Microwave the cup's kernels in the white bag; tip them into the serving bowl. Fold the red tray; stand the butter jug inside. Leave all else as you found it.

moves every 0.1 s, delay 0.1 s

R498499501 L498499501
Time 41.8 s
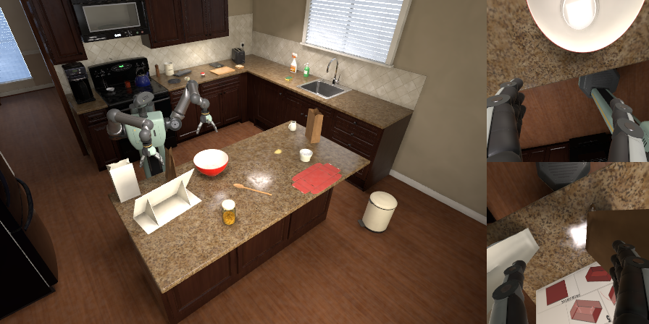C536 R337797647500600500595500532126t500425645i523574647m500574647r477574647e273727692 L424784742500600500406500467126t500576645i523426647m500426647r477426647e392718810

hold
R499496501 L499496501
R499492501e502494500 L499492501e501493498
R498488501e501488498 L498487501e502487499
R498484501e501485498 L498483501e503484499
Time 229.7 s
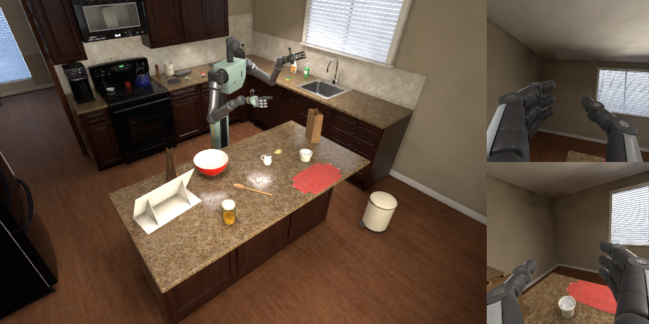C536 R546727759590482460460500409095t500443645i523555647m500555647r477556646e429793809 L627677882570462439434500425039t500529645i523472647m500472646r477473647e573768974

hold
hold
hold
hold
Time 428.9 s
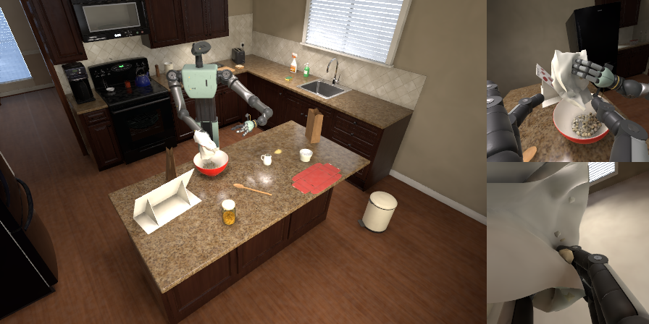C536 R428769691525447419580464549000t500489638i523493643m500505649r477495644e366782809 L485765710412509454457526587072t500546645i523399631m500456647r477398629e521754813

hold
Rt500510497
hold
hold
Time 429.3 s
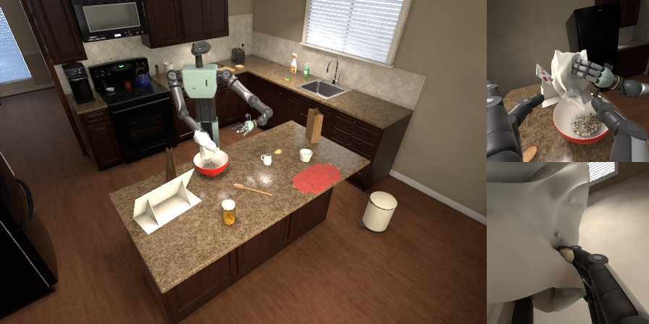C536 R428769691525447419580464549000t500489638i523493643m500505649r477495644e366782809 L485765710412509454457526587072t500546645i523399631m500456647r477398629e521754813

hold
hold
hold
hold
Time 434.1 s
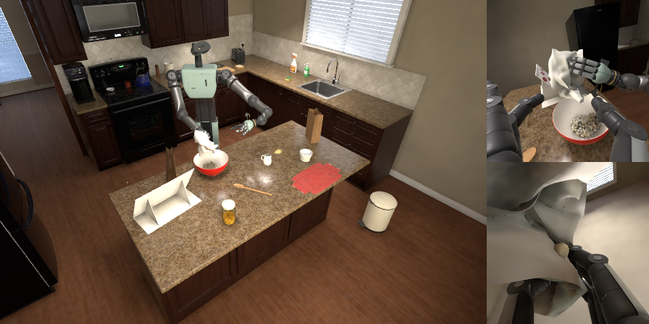C536 R429768687529453417579463548000t500491638i523494644m500506650r477494644e365783810 L484765710412509454457526587072t500546645i523399631m500456647r477398629e521754813

R490460522e469506498
R494497506e502499499
R502535485e535489499
R507538483e535487498
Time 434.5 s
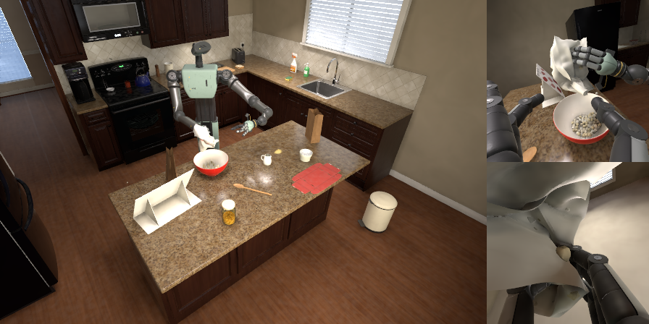C536 R427759691529453417579463548000t500491638i523494644m500506650r477495644e357786811 L484764710412509454457526587072t500546645i523399631m500456647r477398629e521754813

R503497501e499499498 L502502498
R494460518e468508497
R490465521e473505497
R495501504e504496498
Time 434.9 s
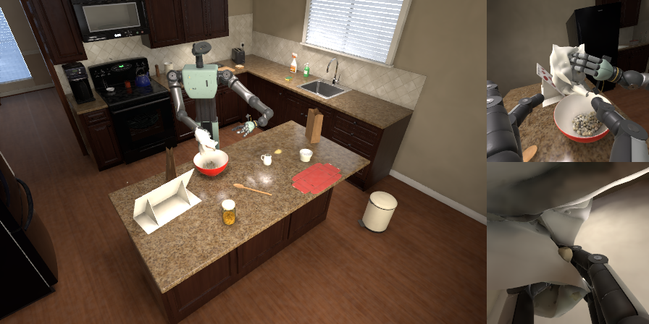C536 R429761689529453416579463548000t500491638i523494644m500506650r477495644e358785810 L486766709412509454457525587072t500546645i523399631m500456647r477398629e521754813

R502533486
R508542480
R505518491
R499491505
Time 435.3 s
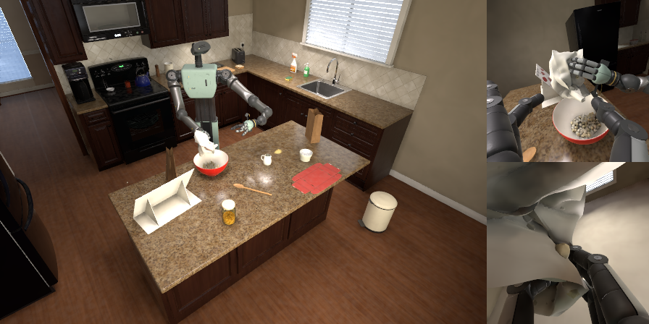C536 R429769687529453417579463548000t500491638i523494644m500506650r477494644e365782808 L484765710412509454457526587072t500546645i523399631m500456647r477398629e521753813

R494485510
R494492508
hold
hold
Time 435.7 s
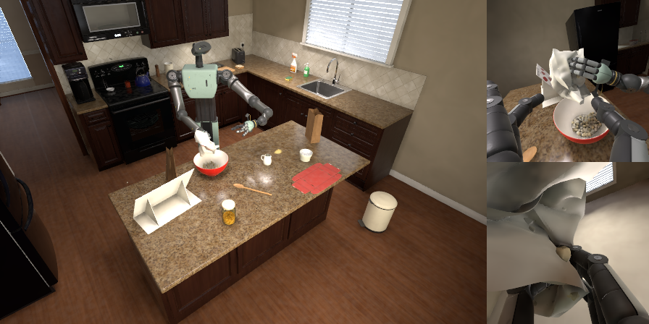C536 R429766688529453416579463548000t500491638i523494644m500506650r477494644e362784809 L484765710412509454457526587072t500546645i523399631m500456647r477398629e521754813

hold
hold
hold
hold
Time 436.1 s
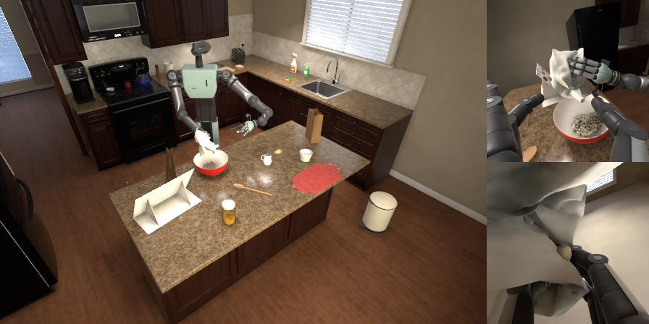C536 R429767687529453416579463548000t500491638i523494644m500506650r477494644e362783809 L485765709412509454457526587072t500546645i523399631m500456647r477398629e521753813

R497497503
hold
R498499502
hold
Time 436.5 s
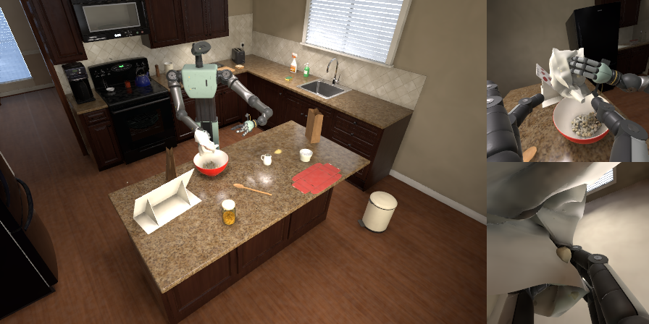C536 R429766688529453416579463548000t500491638i523494644m500506650r477495644e362783809 L484765710412509454457526587072t500546645i523399631m500456647r477398629e521754813

hold
hold
hold
hold
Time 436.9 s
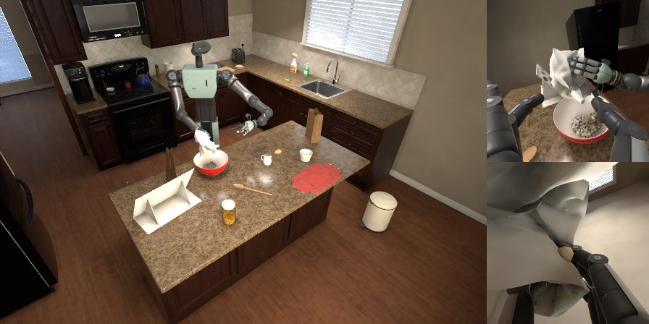C536 R429766688529453416579463548000t500491637i523494644m500506650r477494644e362784810 L485765709412509454457526587072t500546645i523399631m500456647r477398629e521754813

hold
hold
hold
hold
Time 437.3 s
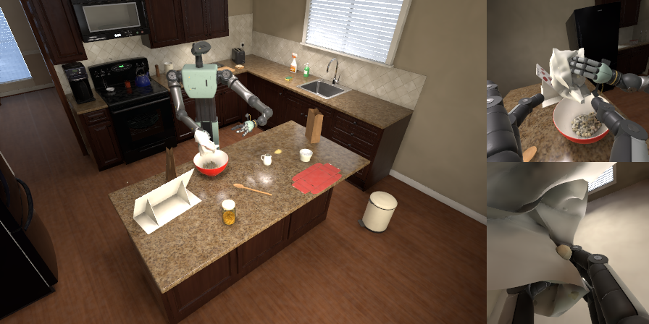C536 R429766688529453416579463548000t500491637i523494644m500506650r477494644e362784810 L485765709412509454457526587072t500546645i523399631m500456647r477398629e521754813

hold
hold
hold
hold
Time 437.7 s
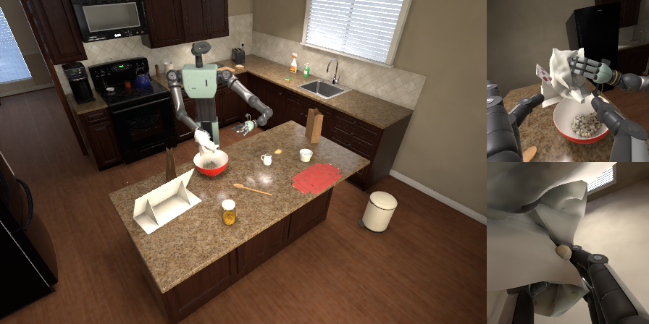C536 R429766688529453416579463548000t500491637i523494644m500506650r477494644e362784810 L485765709412509454457526587072t500546645i523399631m500456647r477398629e521754813

hold
hold
hold
hold
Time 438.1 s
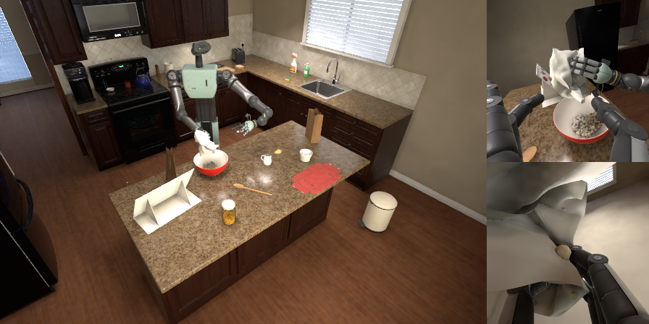C536 R429766688529453416579463548000t500491637i523494644m500506650r477494644e362784810 L485765709412509454457526587072t500546645i523399631m500456647r477398629e521754813

hold
hold
hold
hold
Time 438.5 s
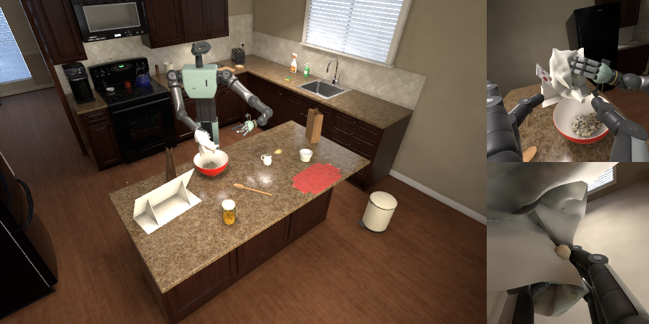C536 R429766688529453416579463548000t500491637i523494644m500506650r477495644e362784810 L485765709412509454457526587072t500546645i523399631m500456647r477398629e521754813

hold
hold
hold
hold
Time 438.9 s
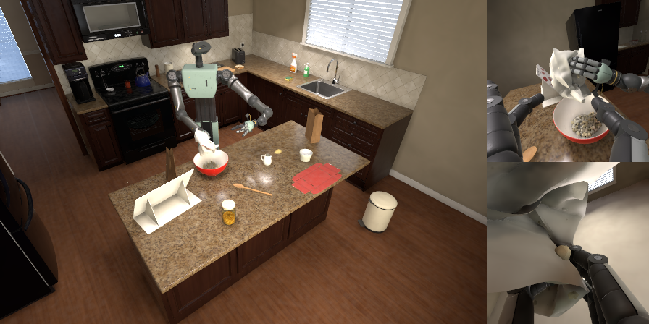C536 R429766688529453416579463548000t500491637i523494644m500506650r477495644e362784810 L485765709412509454457526587072t500546645i523399631m500456647r477398629e521754813

hold
hold
hold
hold
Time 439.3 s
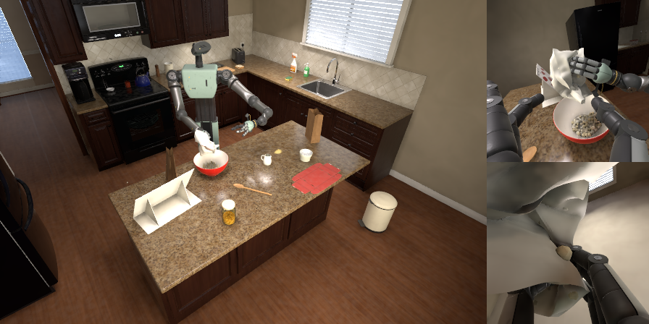C536 R429766688529453416579463548000t500491637i523494644m500506650r477495644e362784810 L485765709412509454457526587072t500546645i523399631m500456647r477398629e521754813

hold
hold
hold
hold
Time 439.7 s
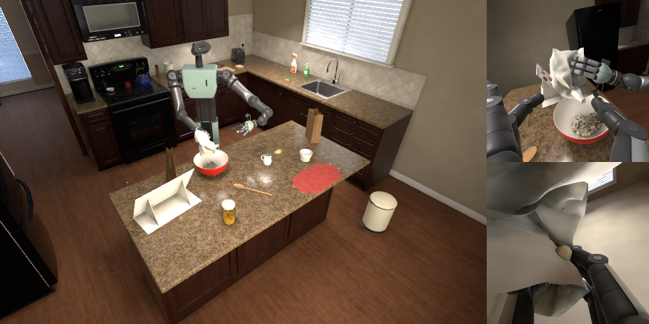C536 R429766688529453416579463548000t500491637i523494644m500506650r477495644e362784810 L485765709412509454457526587072t500546645i523399631m500456647r477398629e521754813

hold
hold
hold
hold
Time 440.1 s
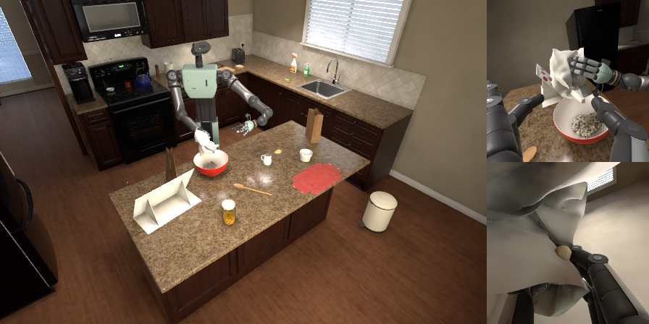C536 R429766688529453416579463548000t500491637i523494644m500506650r477495645e362784810 L485765709412509454457526587072t500546645i523399631m500456647r477398629e521754813

hold
hold
hold
hold
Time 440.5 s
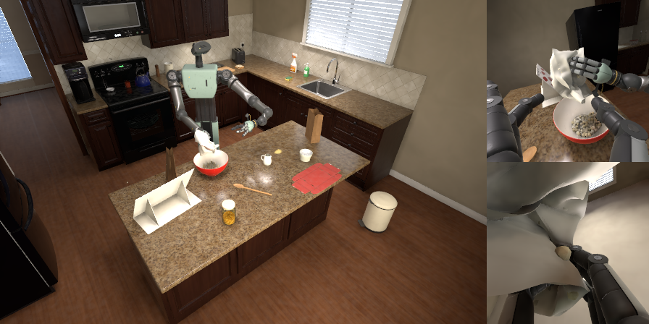C536 R429766688529453416579463548000t500491637i523494644m500506650r477495645e362784810 L485765709412509454457526587072t500546645i523399631m500456647r477398629e521754813

hold
hold
hold
Lt500502500i500499499m500499500r500501501
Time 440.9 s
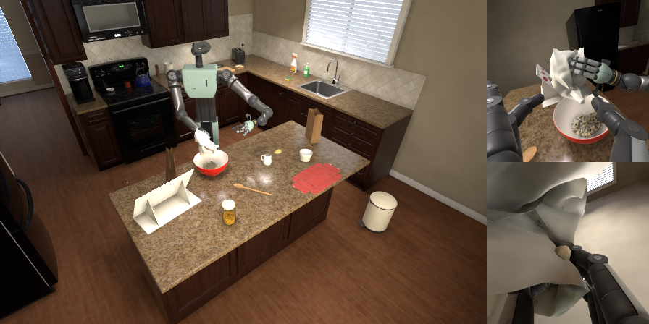C536 R429766688529453416579463548000t500491637i523494644m500506650r477495645e362784810 L485765709412509454457526587072t500546645i523399631m500456647r477398629e521754813

Lt500508502i500505504m500492502r500507506
Lt500519502i500511508m500484502r500517512
Lt500525500i500518511m500475500r500524514
Lt500522498i500520510m500482499r500521511
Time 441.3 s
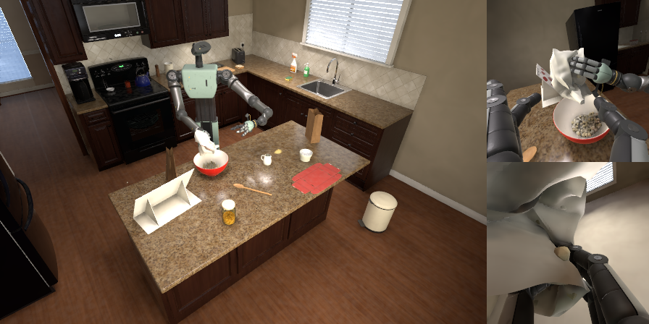C536 R429766688529453416579463548000t500491637i523494644m500506650r477495645e362784810 L485765709412509454457526587088t500553647i523406636m500448648r477404635e521754813

Lt500515497m500487498r500513506
Lt500507499m500493499r500506503
Lm500496499
Lt500501500
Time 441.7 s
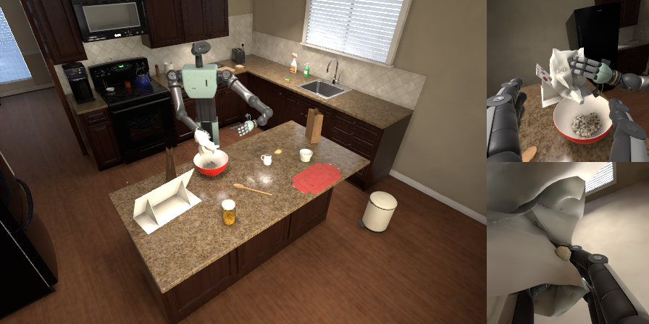C536 R429766688529453416579463548000t500491637i523494644m500506650r477495644e362784810 L485765709412509454457526587126t500574645i523426647m500427647r477425646e521754813

Rt500506499i500493496r500492495 L496497502501500500500t500499500i500502500m500502500r500503500
Rt500504500i500494496m500482490r500494496 L490491500504495501500t500495500i500505500m500505500r500506500
Rt500502501i500495497m500483491r500495497 L486483498507488502500t500492500i500508500m500508500r500508500
Rt500501501i500496497 L485478498509484503500t500490500i500510500m500509500r500510500
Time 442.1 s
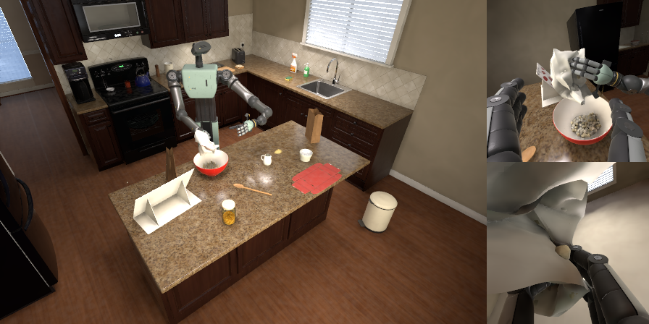C536 R429766688529453416579463548000t500491637i523494644m500506650r477495644e362784810 L483764709413510452455523586126t500573646i523429647m500429647r477429647e520757815

Rt500500502i500496498m500484492r500496497 L482472497510481504500t500491499i500510500m500510499r500510500
L479470496511480504500t500492499i500510500m500510500r500510500
Rt500499502i500497498r500496498 L478469495512479504500t500493499i500510500m500511500r500510500
Rm500485492 L477470494512478504500t500493500i500511500m500511500r500511500
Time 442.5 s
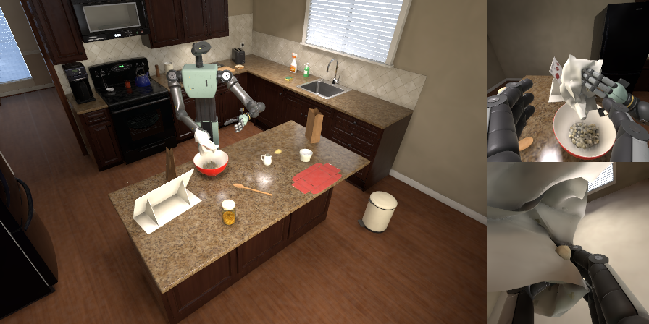C536 R429766688529453416579463548000t500491638i523494644m500506650r477495644e362784810 L476753706428516432433508574103t500562645i523441647m500441647r477442647e516771823

Rt500499502r500496498 L476470493512478505500t500493500i500510500m500510500r500510500
Ri500497499 L475472493512479505500t500492500i500504500m500504500r500505500
L473476492513479504500t500492500i500503500m500503500r500503500
L473480490512480503500t500501500i500501500m500501500r500501500e474485462
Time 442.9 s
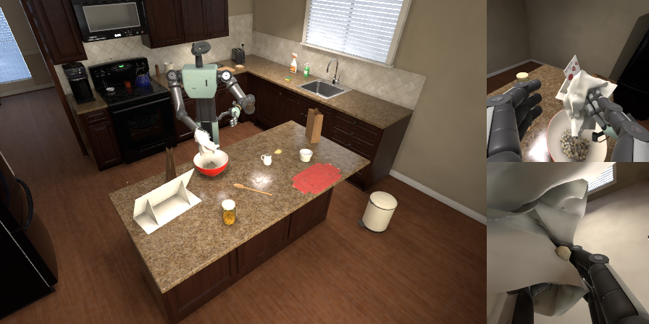C536 R429766688529453416579463548000t500490638i523495644m500506649r477495645e362783809 L466742703451527417413491548085t500555645i523452647m500453647r477453647e510772817

L474486490510482503500t500498500i500505500m500505500r500505500e447497458
L476492491509485502500t500500499i500501500m500501500r500501500e423506459
L476497490509486502500t500495500e418503466
L469500487510484502500t500495500i500501500m500501500r500501500e426496475
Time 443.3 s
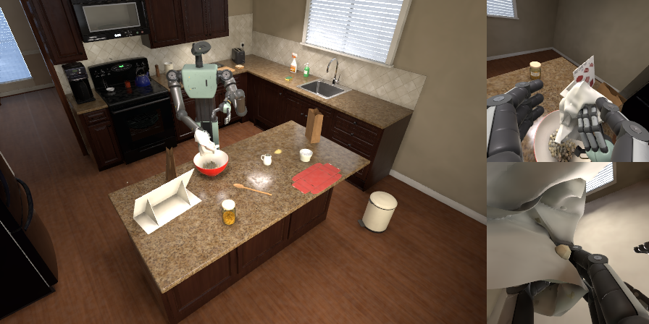C536 R429766688529453416579463548000t500490638i523494644m500506649r477495645e362783810 L456736698473538412404481521079t500552645i523455647m500455647r477456647e488770800

L462503484512481503500t500490500i500504500m500504500r500504500e445491483
L457504482514479503500t500498500i500499500m500499500r500499500e469485486
Rm500486493 L457506481514479503500i500499500m500498500e489477485
L459507481513479503500t500502500i500498500e495467481
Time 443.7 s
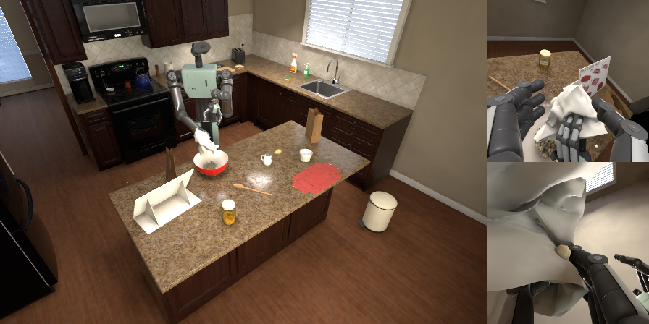C536 R428766688529453416579463548000t500490638i523494644m500506649r477495645e362784810 L441737690494553415403476491071t500545645i523457647m500457647r477457647e462766792

L463507481512480503500e489461480
L476505488507486502500e490471486
Le497488495
R500498502 L500501501
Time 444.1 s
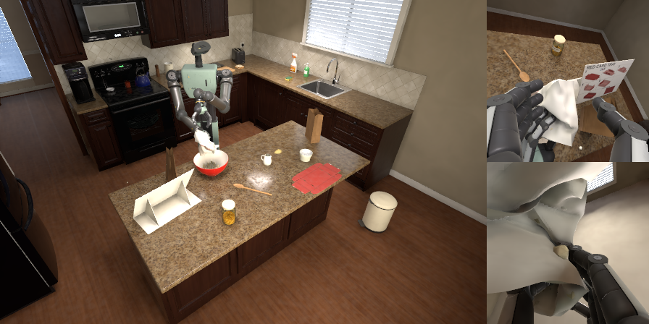C536 R428766688529453416579463548000t500490638i523494644m500506649r477495645e362783810 L426739682514566426411476461075t500547645i523455647m500455647r477455647e457752785

hold
hold
hold
R499499500 L499500500
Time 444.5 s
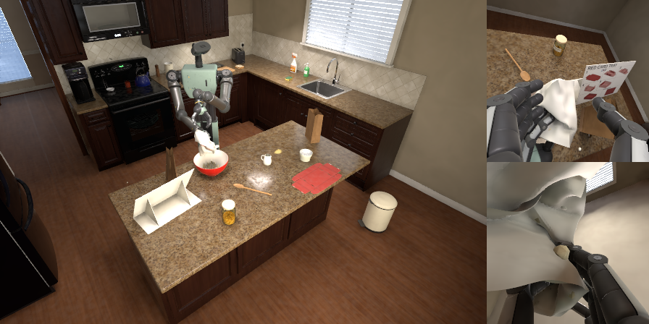C536 R429766688529453416579463548000t500490638i523494644m500506649r477495645e362784810 L426739682514566426411475461075t500547645i523455647m500454647r477455647e458752785

R500500500 L500501499
hold
hold
hold
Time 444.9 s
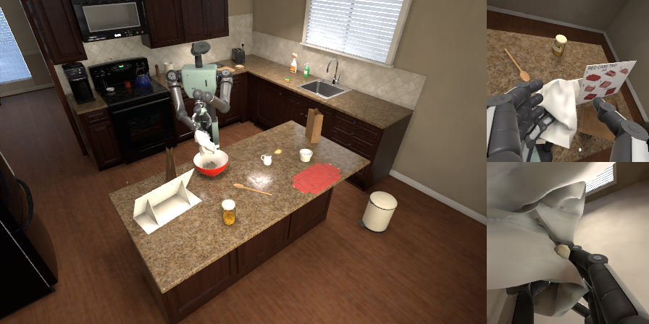C536 R429767688529453416579463548000t500490638i523494644m500506649r477495645e363783809 L427740681514566426411476461075t500547645i523455647m500454647r477455647e458752785

hold
R499498501
hold
hold
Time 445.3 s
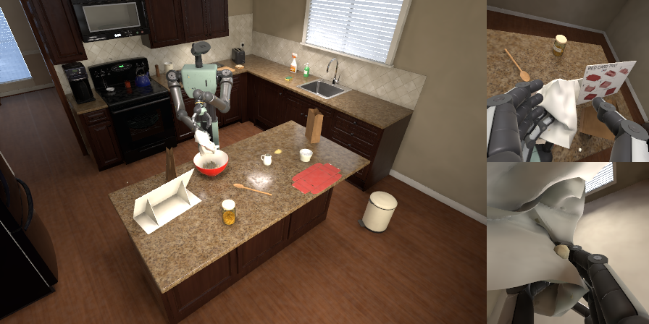C536 R429767688529453416579463548000t500490638i523494644m500506649r477495645e363783809 L427740682514566426411475461075t500547645i523455647m500454647r477455647e458752785

hold
hold
hold
hold
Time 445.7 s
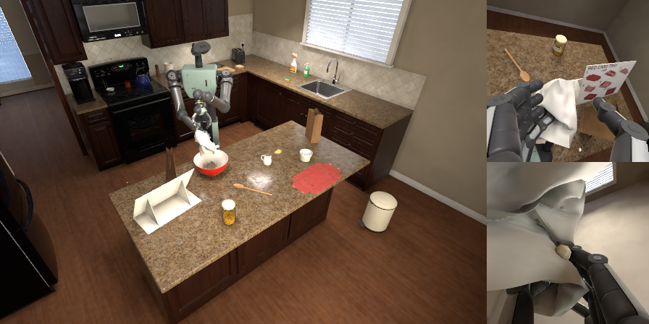C536 R429766688529453416579463548000t500490638i523494644m500506649r477495645e363783809 L427740681514566426411475461075t500547645i523455647m500454647r477455647e458752785

hold
hold
hold
hold
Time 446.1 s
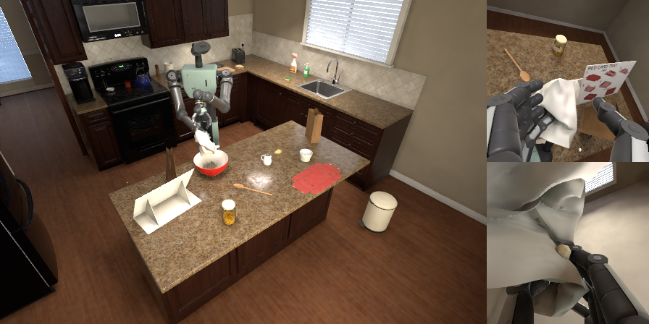C536 R429766688529453416579463548000t500490638i523494644m500506649r477495645e363783809 L427740682514566426411475461075t500547645i523455647m500454647r477455647e458752785

hold
hold
hold
hold
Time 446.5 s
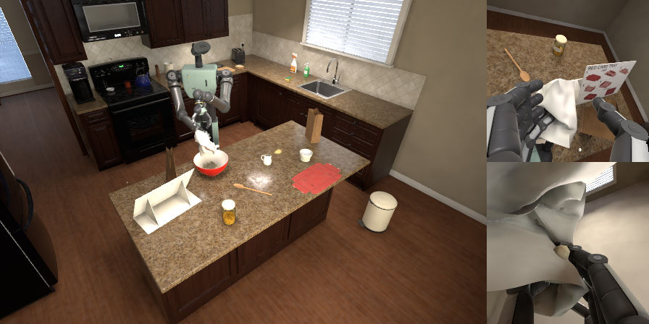C536 R429766688529453416579463548000t500490638i523494644m500506649r477495645e363783809 L427740682514566426411475461075t500547645i523455647m500454647r477455647e458752785

hold
hold
hold
hold
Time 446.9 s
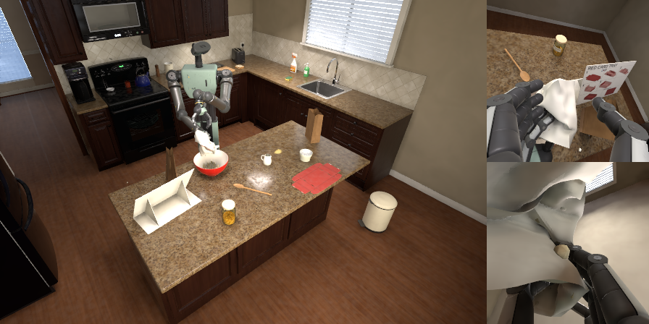C536 R429766688529453416579463548000t500490638i523494644m500506649r477495645e363783809 L427740682514566426411475461075t500547645i523455647m500454647r477455647e458752785

hold
hold
hold
hold
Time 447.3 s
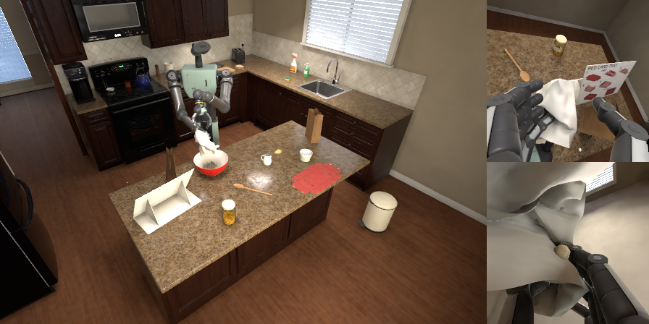C536 R429766688529453416579463548000t500490638i523494644m500506649r477495645e363783809 L427740682514566426411475461075t500547645i523455647m500454647r477455647e458752785

hold
hold
hold
hold
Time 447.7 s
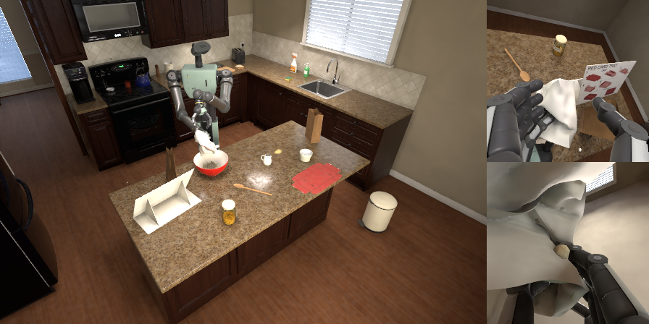C536 R429766688529453416579463548000t500490638i523494644m500506649r477495645e363783809 L427740682514566426411475461075t500547645i523455647m500454647r477455647e458752785

hold
hold
hold
hold
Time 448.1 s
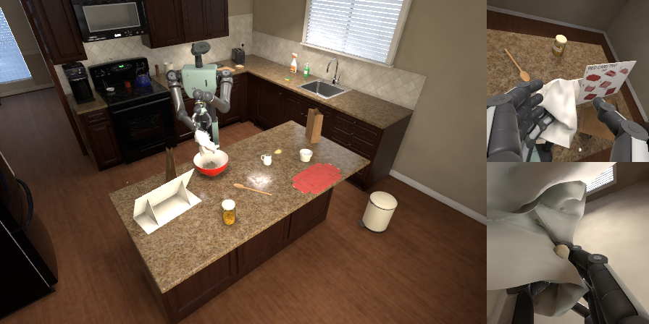C536 R429766688529453416579463548000t500490638i523494644m500506649r477495645e363783809 L427740682514566426411475461075t500547645i523455647m500454647r477455647e458752785

hold
hold
hold
hold
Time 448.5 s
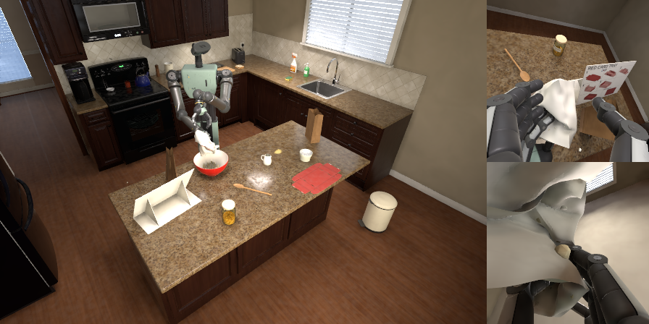C536 R429766688529453416579463548000t500490638i523494644m500506649r477495645e363783809 L427740682514566426411475461075t500547645i523455647m500454647r477455647e458752785

hold
hold
hold
hold
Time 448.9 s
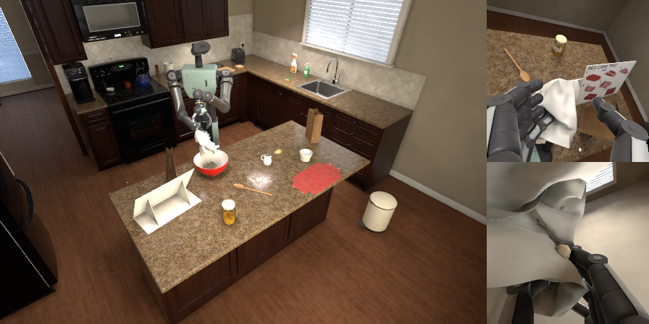C536 R429766688529453416579463548000t500490638i523494644m500506649r477495645e363783809 L427740682514566426411475461075t500547645i523455647m500454647r477455647e458752785

hold
hold
L501509497
L503520492e507505503
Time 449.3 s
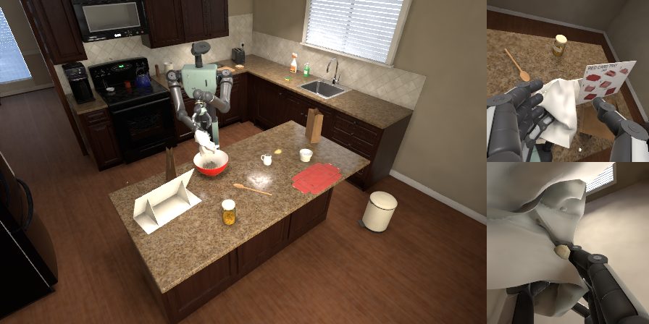C536 R429766688529453416579463548000t500490638i523494644m500506649r477495645e363783809 L427740682514566426411475461075t500547645i523455647m500454647r477455647e458752785

L504524490501500500500e508507503
L504524491e506505502
L503523491e505505502
L503522492e504505502
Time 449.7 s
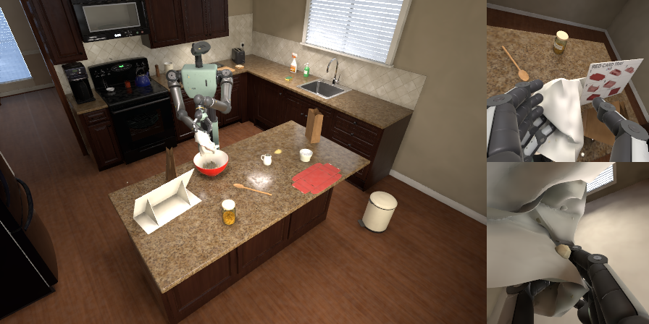C536 R429766688529453416579463548000t500490638i523494644m500506649r477495645e363783809 L428748678514567427411476461075t500547645i523455647m500454647r477454647e461755786

L502513496e502502501
hold
L499499502
Lr500501500
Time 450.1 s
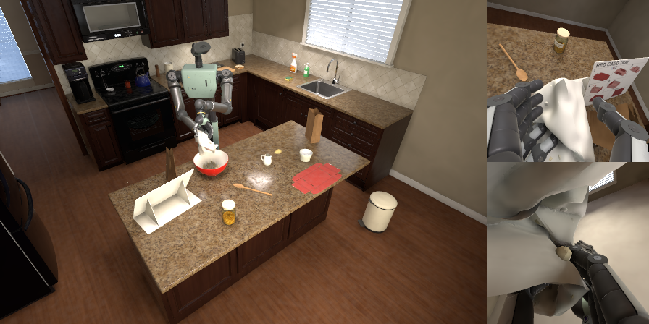C536 R429766687529453416579463548000t500489639i523494644m500505649r477495645e363783809 L429756674514567427411476461075t500547645i523455647m500454647r477454647e462757787

hold
hold
hold
L499498502
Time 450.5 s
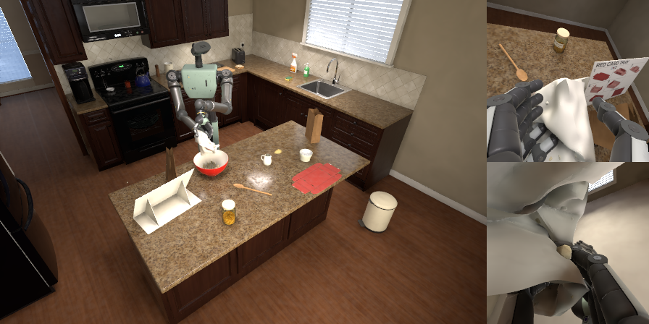C536 R429766688529453416579463548000t500489639i523494644m500505649r477495645e363783809 L429756674514566427411476461075t500547645i523455647m500454647r477454647e462757787

Lr500502500
hold
hold
Lt500498500i500502500m500502500r500503500
